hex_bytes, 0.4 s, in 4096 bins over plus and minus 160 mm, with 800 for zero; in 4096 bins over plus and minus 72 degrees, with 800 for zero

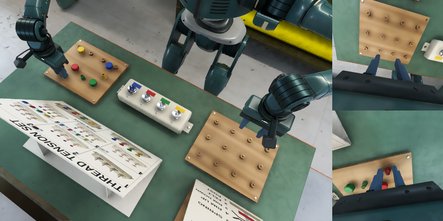R -375 678 480, 0 100 1, -85 0 52, 27. L 261 577 223, 0 100 1, -85 0 52, 42. Base. Camera 706, 2 90 44, 100 -3 0

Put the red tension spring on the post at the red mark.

7FB7FF808800800800EDF8008008008008008009D6800800800
